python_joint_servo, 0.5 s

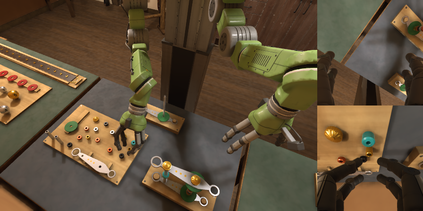R joints -34 -5 26 78 136 83 102, 549 22 920, 57 0 -82, 0 100 0, 26, tips 18 -21 147, 18 21 146, -18 20 147, -18 -21 147. L joints 30 -22 87 52 110 159 -154, 421 395 1081, 0 0 -100, 59 -81 0, 126, tips 18 74 147, 18 -74 147, -18 -74 147, -18 74 147. Torso joints 837. Base. Camera 768 258 1540, -57 -28 -77, -45 89 1
right.servo_j([-0.592, -0.080, 0.457, 1.359, 2.380, 1.451, 1.777])
right.gripper.move(0.026)
right.move_thumb(0.018, -0.021, 0.147)
right.move_index(0.018, 0.021, 0.146)
right.move_middle(-0.018, 0.020, 0.147)
right.move_ring(-0.018, -0.021, 0.147)
left.servo_j([0.525, -0.387, 1.516, 0.911, 1.921, 2.782, -2.685])
left.gripper.move(0.126)
left.move_thumb(0.018, 0.074, 0.147)
left.move_index(0.018, -0.074, 0.147)
left.move_middle(-0.018, -0.074, 0.147)
left.move_ring(-0.018, 0.074, 0.147)
torso.move(0.837)
base.move(0.000, 0.000, 0.000)

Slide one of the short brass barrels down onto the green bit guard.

right.servo_j([-0.586, -0.058, 0.416, 1.321, 2.401, 1.380, 1.818])
right.move_index(0.018, 0.021, 0.147)
right.move_middle(-0.018, 0.021, 0.147)
